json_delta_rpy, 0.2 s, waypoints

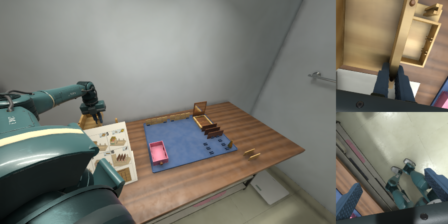R 369 -278 420, -1 -1 -100, -76 -65 1, 110. L 267 726 180, 0 0 -100, 86 -51 0, 11. Base. Head 40 34. Camera 97 57 623, 64 53 -56, 64 -77 0

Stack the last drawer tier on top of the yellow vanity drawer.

{"right": {"position": {"x": 0.3, "y": 0.0, "z": 0.0}}, "left": {"position": {"x": 0.3, "y": 0.0, "z": 0.2}, "rotation": {"roll": 0.1, "pitch": 0.0, "yaw": 0.0}, "grip": 0.00}, "base": {"forward": -45.5, "left": 24.7, "turn_left": 0.1}}
